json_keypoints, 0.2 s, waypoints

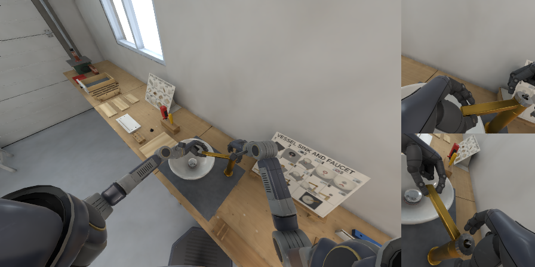R 499 -117 1070, -1 0 -100, 90 44 -1, 55, tips 16 12 124, 24 81 125, 7 82 125, -10 40 64, -21 39 58. L 512 38 1046, -6 -81 -58, -100 8 0, 17, tips 15 -31 125, 24 -63 125, 6 -63 125, -10 -43 56, -22 -42 50. Base. Camera 110 11 1680, 65 8 -76, 13 -99 0
{"right": {"points": [500.1, -116.9, 1190.4, 465.9, -133.5, 1070.6, 532.8, -100.7, 1070.1], "thumb": [15.6, 12.1, 124.2], "index": [23.5, 81.4, 125.3], "middle": [6.8, 81.9, 125.2], "ring": [-9.8, 40.1, 63.7], "little": [-21.3, 38.7, 57.7]}, "left": {"points": [519.6, 135.7, 1115.8, 493.5, 39.7, 1046.2, 530.6, 36.8, 1046.2], "thumb": [15.1, -30.8, 124.6], "index": [23.8, -63.2, 125.3], "middle": [6.1, -62.9, 125.4], "ring": [-10.1, -43.2, 55.5], "little": [-22.1, -42.0, 50.5]}, "base": [0.0, 0.0, 0.000]}

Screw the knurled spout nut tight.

{"right": {"points": [500.6, -117.9, 1189.4, 477.3, -147.1, 1069.5, 523.0, -88.4, 1069.4], "thumb": [15.9, 11.8, 124.1], "index": [23.5, 81.8, 125.4], "middle": [6.8, 81.7, 125.1], "ring": [-9.8, 40.2, 65.7], "little": [-20.7, 38.8, 59.0]}, "left": {"points": [520.0, 135.8, 1115.8, 501.1, 39.2, 1046.3, 523.6, 37.5, 1046.2], "thumb": [17.5, -44.8, 120.6], "index": [22.7, -56.5, 123.3], "middle": [5.9, -56.0, 122.8], "ring": [-10.2, -43.4, 55.4], "little": [-21.3, -41.1, 50.9]}, "base": [-0.1, -0.1, 0.000]}
